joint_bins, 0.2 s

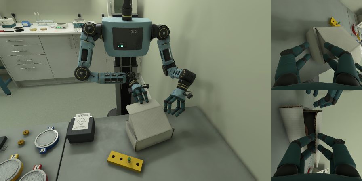R joints 38 19 -91 107 -43 -76 90, 464 58 936, 96 24 -17, 16 4 99, 0, tips 18 -5 129, 19 8 130, -19 8 130, -19 -5 130. L joints 8 18 1 108 46 -78 103, 539 202 917, 53 -48 -71, -7 -85 52, 36, tips 18 26 131, 19 -26 131, -19 -26 131, -19 26 131. Torso joints 731. Base. Camera 1041 -94 1469, -78 14 -60, 15 99 4

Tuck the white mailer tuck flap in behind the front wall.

117 112 127 123 117 103 124 0 128 128 128 128 128 128 128 128 128 128 128 128 128 128 128 128 128 128 128 82 128 128 128 128 128 128 128 128 128 128 128 128 128 128 128 128
